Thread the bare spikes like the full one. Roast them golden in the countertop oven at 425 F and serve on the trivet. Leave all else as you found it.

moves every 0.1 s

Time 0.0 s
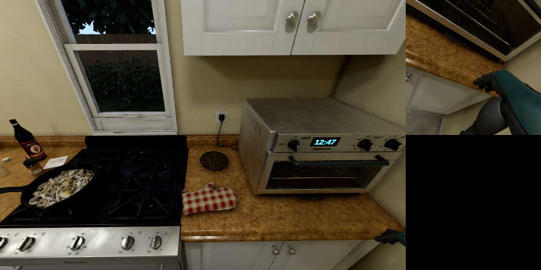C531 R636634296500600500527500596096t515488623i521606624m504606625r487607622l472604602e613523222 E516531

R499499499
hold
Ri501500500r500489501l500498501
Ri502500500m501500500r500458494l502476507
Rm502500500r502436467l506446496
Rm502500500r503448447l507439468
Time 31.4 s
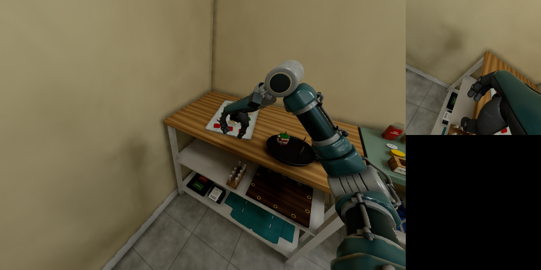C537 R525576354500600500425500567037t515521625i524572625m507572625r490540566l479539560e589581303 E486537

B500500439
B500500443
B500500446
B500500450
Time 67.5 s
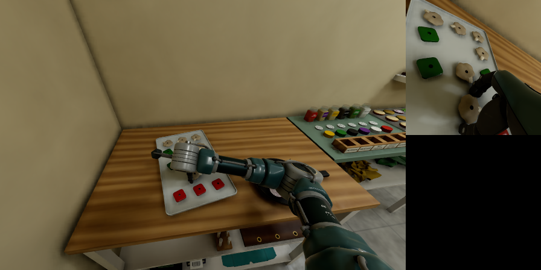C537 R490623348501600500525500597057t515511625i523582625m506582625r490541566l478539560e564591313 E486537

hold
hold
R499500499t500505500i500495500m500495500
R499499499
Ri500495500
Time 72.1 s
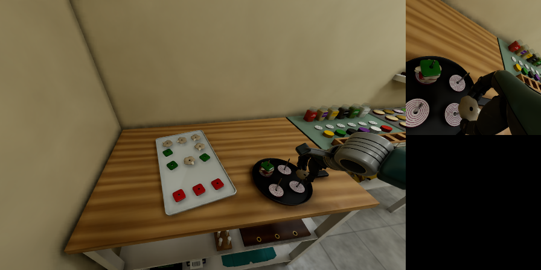C537 R586606333501600500524500597040t516517624i524571625m506574625r490542558l478541552e620546237 E486537

R500519500
R500526500
R500528500
R499525500
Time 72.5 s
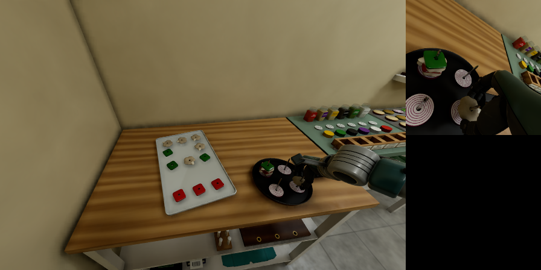C537 R586615333501600500524500597040t515517624i524570625m506573625r490542558l478541552e621546240 E486537

R499515499
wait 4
R500499500
R500499501
hold
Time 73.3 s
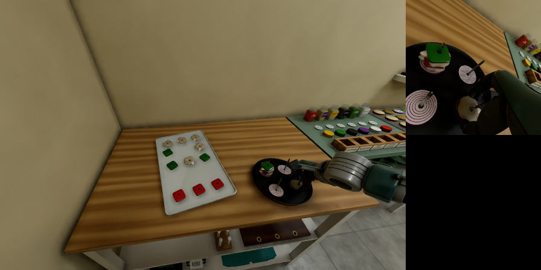C537 R586619333500600500524500597040t515517624i524570625m506573625r490542558l478541552e621547241 E486537

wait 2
R500498500t500504500i500499500m500499500
R500495500t499500500i499500500m500501500
R499483500t500499500i500501500
R498469501t500499500i500502500m500502500
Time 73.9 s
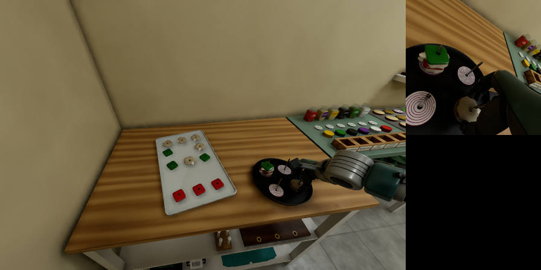C537 R586617333501600500524500597043t515515625i523571626m506574625r490542558l478541552e621546240 E486537

R495457502500499500500t500499500i500503500m500503500
R488454506t500498500i500503500m500503500e501504502
R473466514500495500500t500495500i500510500m500506500r500499502l500499502e501514522
R459484523500492500500t500497500r501497503l501498503
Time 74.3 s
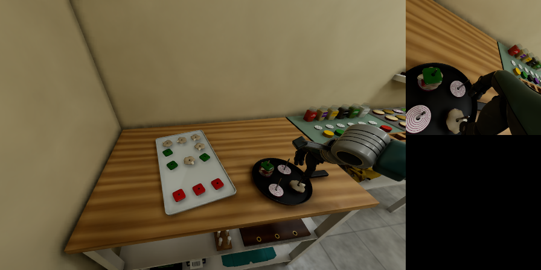C537 R581600336501600500522500598050t515512625i524575626m506578625r490542558l478541553e621548243 E486537

R451496529499490500500t500499500m500504500r500499506l500499502
R450500530500490500500l500500502
R450500529500490500500l500500502
R451501527500491500500r500500502
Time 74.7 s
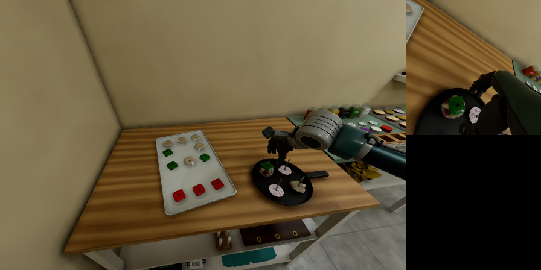C537 R562600348501600499508500600056t515511625i524582626m506582625r490541564l478540556e618558264 E486537

R450502527500491500500r500500502l500500502
R450504527501491500500
R451505528501491500500r500500501l501500502
R451506527501491500500
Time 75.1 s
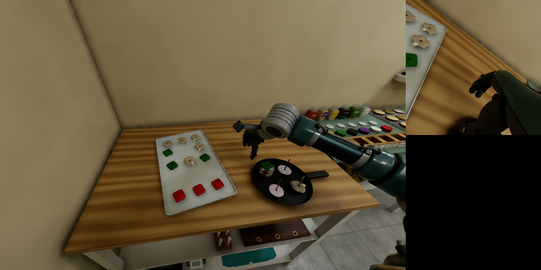C537 R542601360501600500495500600056t515511625i524582626m506582625r490541566l478540558e608567285 E486537

R451507527500491500500
R451508527500490500500l500500501
R452508527501490500500e465509533
R452508527501491500500
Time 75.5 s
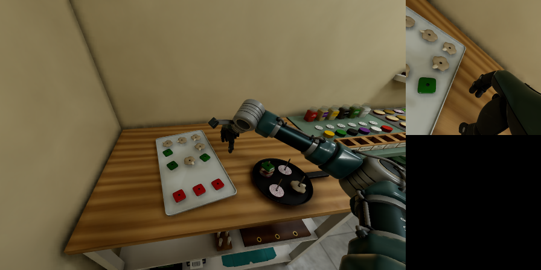C537 R523605372501600499481501598056t515511625i524582626m506582625r490540566l478540559e593573301 E486537

R452507527501491500500
R451508527501491501500
R452508527501491501500
R452508527501491500500
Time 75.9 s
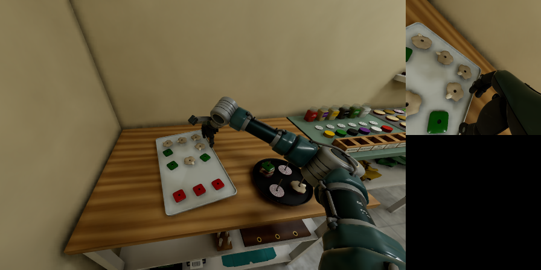C537 R503608383500600499469501595056t515511625i524582626m506582625r490540566l478540559e576576312 E486537

R452508527501491500500
R452508527501491500500
R453508526501491500500
R455507525501491500500
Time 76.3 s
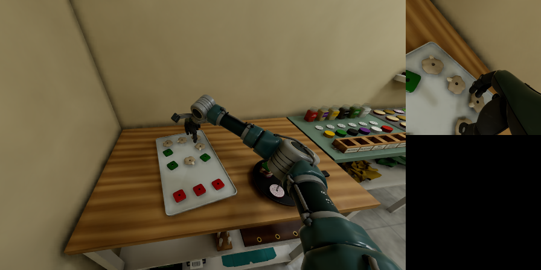C537 R484612395501600499457501590056t515511625i524582626m506582625r490540566l478540559e556577320 E486537

R462506521501493501500
R472504515501495501500
R486502508
Re493495502
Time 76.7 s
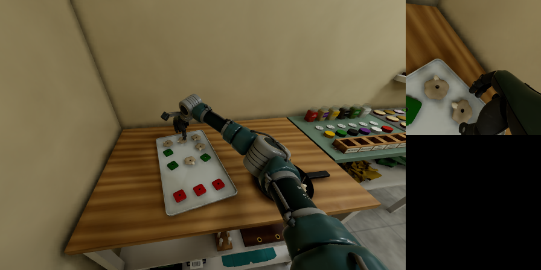C537 R472614402500600500450501586056t515511625i524582626m506582625r490540566l478540559e541576322 E486537

R500499499500500500500
hold
hold
hold
hold
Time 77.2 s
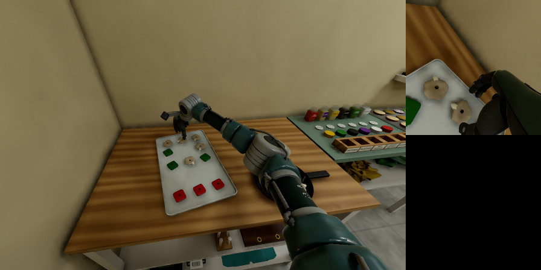C537 R472614402500600500450501586056t515511625i524582626m506582625r490540566l478540559e541574322 E486537

hold
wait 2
R499510498
R499520498
R500525498
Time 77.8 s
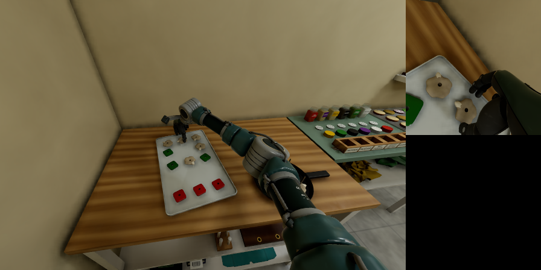C537 R472619402500600499450501586056t515511625i524582626m506582625r490540566l478540559e541576322 E486537

R500520499
R500512498
hold
hold
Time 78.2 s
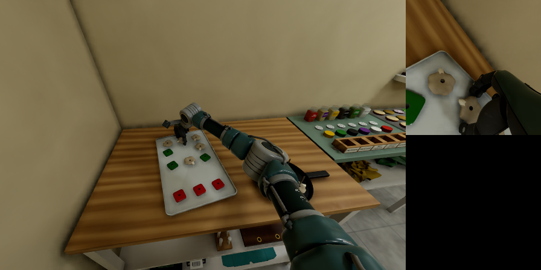C537 R472623403500600500450500586056t515511625i523582625m506582625r490540566l478540559e541579322 E486537

hold
R499501499t500505500i500495500m500495500
R500500499
R500500498t500505500i500495500
Rt500504500i500495500m500495500
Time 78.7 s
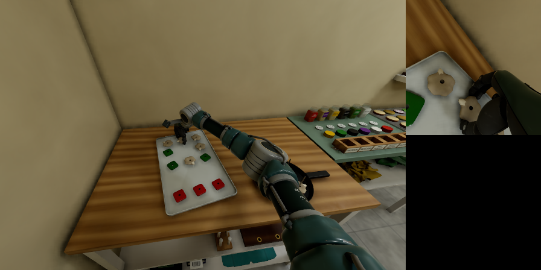C537 R472623403500600500450500586048t515516625i524579625m506577625r490540566l478540559e541579321 E486537

Rt500504500i500495500
Rt500499500i500495500m500501500
Ri500495500m500501500
Ri500495500
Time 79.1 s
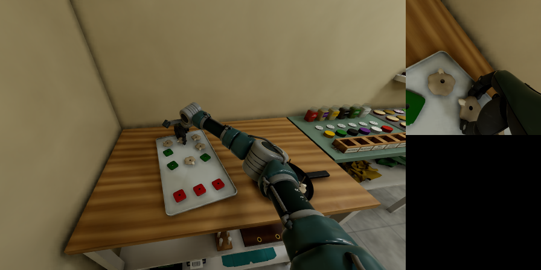C537 R472623402500600500450500586046t515515625i524574626m506577625r490540566l478540559e541579321 E486537

Ri500494500
Ri500494500
R499499498t500502500i500499500
R500496498t501508499i500498499m500498499r500500499l501500499
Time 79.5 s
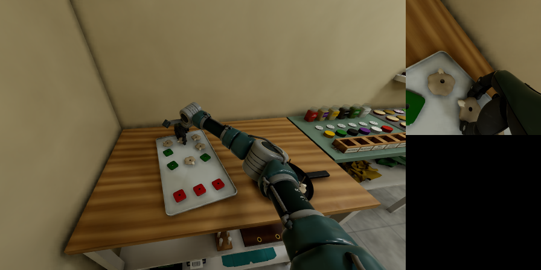C537 R472622402500600500450500586045t515515625i524572626m506577625r490540566l478540559e541579321 E486537

R501484498t501510499i499497499m500496499r500500497l501500497
R505471497
R520467490i499494499r500500497
R536474482m500497500r500500497l500500498
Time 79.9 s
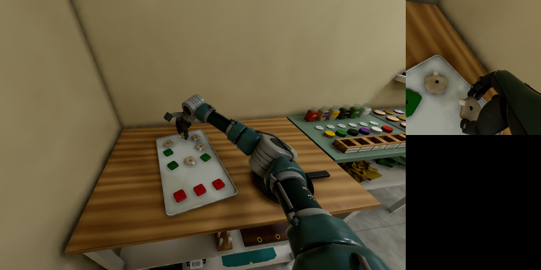C537 R478612400501600500450500586041t515518624i524572625m506575625r490540563l479540557e546576322 E486537

R548483478l500500498
R551489477r500500497l500500498e554498487
R551492476r500501497l500501498
R552492476499501500500
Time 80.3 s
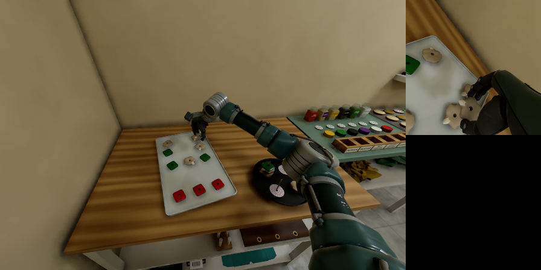C537 R498608391500600500450500587041t515518625i524571625m506574625r490541559l478540554e567575316 E486537

R552493475
R552492476t500507499r500501499l500501499
R551492476
R551492476
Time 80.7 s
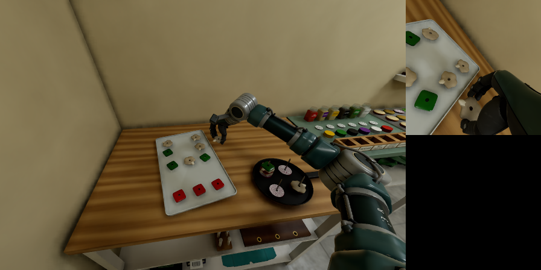C537 R519605381500600500451500587040t515518624i524571625m506574625r490542558l478541553e587574306 E486537

R551492477
R552492477
R551492477500501500500
R551492476
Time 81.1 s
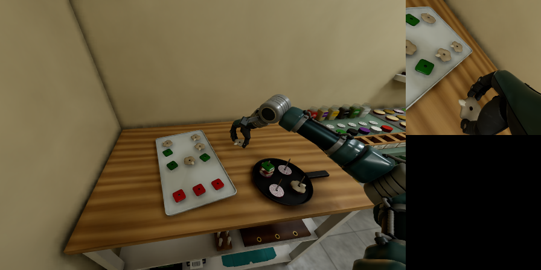C537 R540602372500600500451500587040t514518624i524571625m506574625r490542558l478542553e602571292 E486537

R551492476
R552494476
R552496476
R551498476
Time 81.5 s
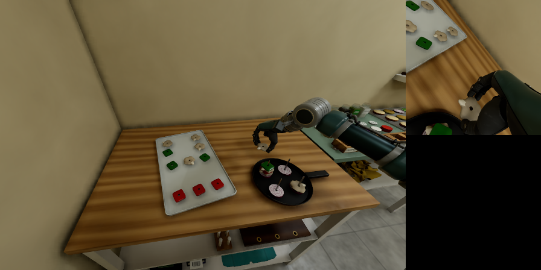C537 R559600364501600500451500587040t514518624i524571625m506574625r490542558l478542553e614563274 E486537

R551499477
R549500478
R540501481499501500500
R529501485
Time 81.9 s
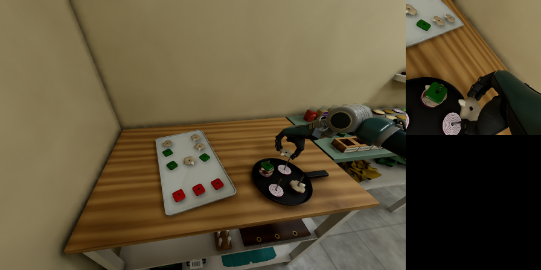C537 R580600354500600500452500588040t514518624i524571625m506574625r490542558l478542553e619554258 E486537

R515501492
R505500497
hold
R499499499
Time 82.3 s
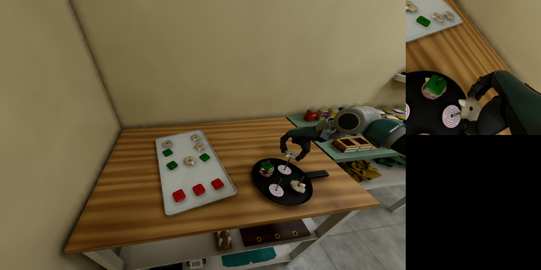C537 R582600353500600500452501588040t514518624i524571625m506574625r490542558l478542553e620552255 E486537

R499500499
R500504499
R501509500
R500511500
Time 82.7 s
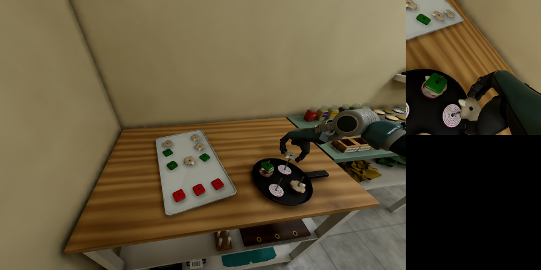C537 R583603354501600499452501588040t514518624i524571625m506574625r490542558l478542553e620552256 E486537

R499511500
R499511499
R499513499
R499519499t502507499i500497499r500501499
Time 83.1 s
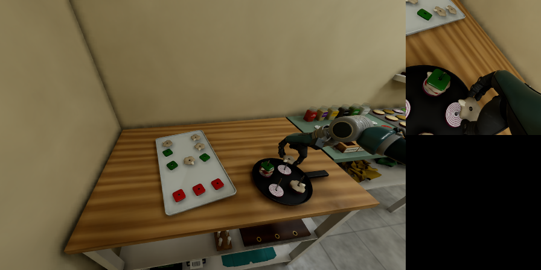C537 R583608354501600499452501588040t515517624i524570625m506573625r490542558l478542553e620553256 E486537

R500525499t501506500i500498500m500500499r500501500l501499500
R500528499r500500501l501499501
R499525499
R499515499t500505499i499496499m500499500
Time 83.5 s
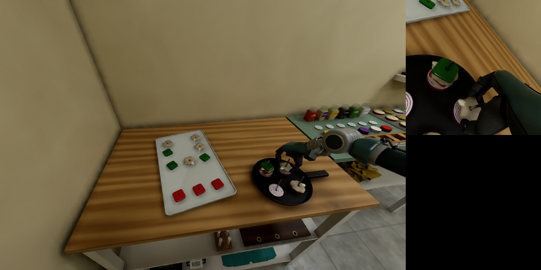C537 R583619354501600499452501588041t515517625i524571626m506574624r490542559l479541553e619554257 E486537

hold
hold
hold
R499498499t500504500i500498500
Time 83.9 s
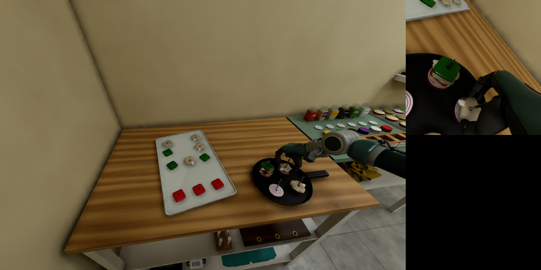C537 R583619354501600499452501588041t515517624i524571625m506574624r490542559l479541553e619554257 E486537

R499495499t500501500i500499500
R499483499t500499500i500501500m500501500
R498470500t500499500i500501500m500502500e501500497
R495457502t500498500i500502500m500503500e501503498
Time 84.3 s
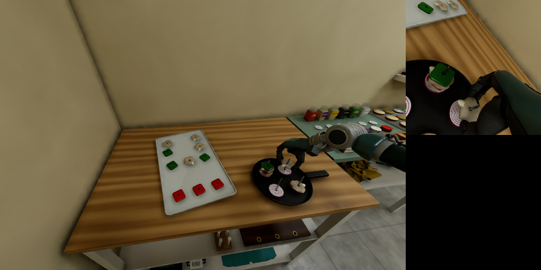C537 R583611354501600500452501588044t515515625i524572626m506575624r490542559l479541553e619553256 E486537

R489453505t500498500i500503500m500503500
R475465512500499500500t500495500i500509500m500506500r500500502l500500501
R461483520500498500500t500497500l500498503
R452496525500498500500i500506500m500503501
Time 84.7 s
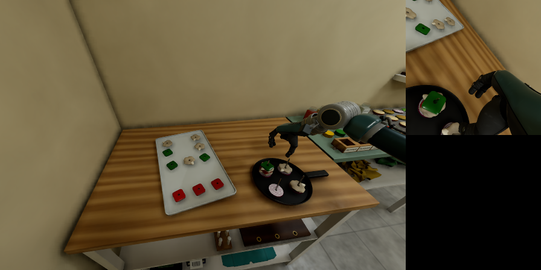C537 R572600360500600500451500587055t515511625i524580626m507581625r490542561l479539555e618558264 E486537

R450501527500498500500m500501501r500500502l501498503
R450503526500498500500l500500502
R450505525501498500500r500500502
R451507524501498500500r500500502l500500501
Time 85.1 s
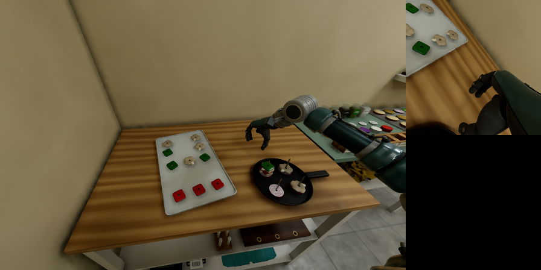C537 R552601371500600500448500586056t515511625i524581626m507582625r490542563l478539558e610567281 E486537

R451508524l500500502
R452509525500498500500r500500502
R452509525e467511535
R451509524501498500500r500499501e465509533
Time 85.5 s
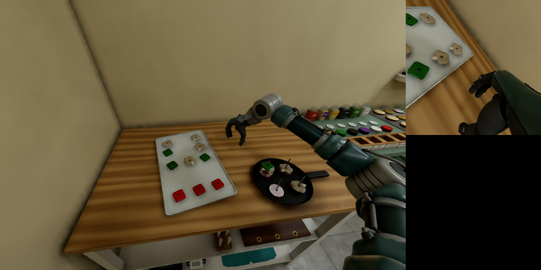C537 R532605382500600499446501584056t515511625i524581626m507582625r490542565l478539559e597573297 E486537

R451508524501498500500e462507532
R451508524501498500500r500499501
R452508525
R452508525501498500500
